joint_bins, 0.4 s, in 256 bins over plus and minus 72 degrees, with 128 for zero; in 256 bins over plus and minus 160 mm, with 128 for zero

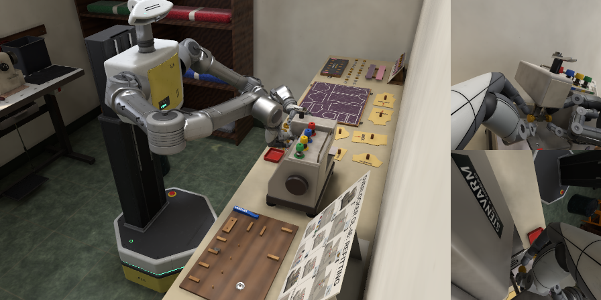R joints 82 55 -76 110 102 -50 -136, 661 -28 155, 58 66 -48, -69 9 -72, 7, tips 16 34 133, 18 65 135, 7 49 67, -11 47 60. L joints 35 41 -42 115 28 -32 86, 666 35 155, 13 -86 -49, -96 1 -28, 8, tips 16 -33 134, 17 -68 135, 7 -47 79, -11 -43 71. Torso joints 607. Base. Camera 950 -1158 894, -37 75 -55, 91 42 -4

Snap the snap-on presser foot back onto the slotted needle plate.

127 141 126 150 107 135 142 19 128 127 129 127 129 128 128 127 135 128 128 133 130 141 130 133 142 130 129 21 128 128 128 128 128 128 128 128 128 128 128 128 128 128 128 128
